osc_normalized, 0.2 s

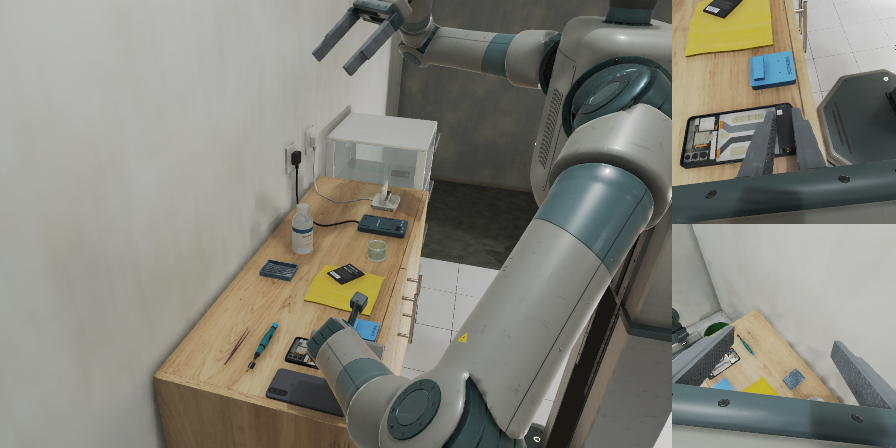R 539 -107 557, 55 48 -68, 67 -74 3, 128. L 409 142 26, -1 -71 -71, -100 2 -1, 21. Base. Camera 283 878 726, 21 -86 -47, -97 -25 3

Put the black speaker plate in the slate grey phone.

[0.000, 0.000, 0.000, 0.000, 0.000, 0.000, -1.00, 0.002, 0.000, -0.002, 0.000, 0.000, 0.000, 0.44, 0.000, 0.000, 0.000]
